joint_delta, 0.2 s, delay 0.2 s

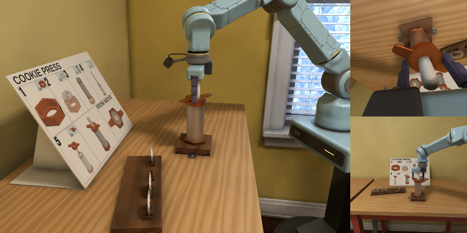R joints 7 40 26 76 -41 82 -159, 644 79 1025, -1 -1 -100, 40 91 -1, 61. Torso joints 503. Base. Camera 918 922 1256, -23 -92 -33, -97 24 0

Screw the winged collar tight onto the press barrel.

R490489483515520485596490 B500500500
